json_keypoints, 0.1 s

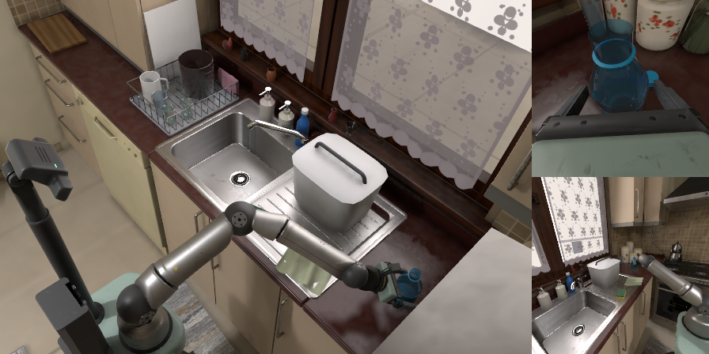R 689 -486 71, 69 -51 -51, -60 -80 -1, 110. Camera -153 -672 1363, 47 47 -75, 73 -68 4
{"arm": {"points": [605.6, -424.8, 132.2, 727.4, -433.9, 71.2, 649.7, -538.2, 70.4]}}

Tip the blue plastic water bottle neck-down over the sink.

{"arm": {"points": [588.7, -412.4, 145.6, 710.5, -421.6, 84.6, 632.8, -525.9, 83.8]}}
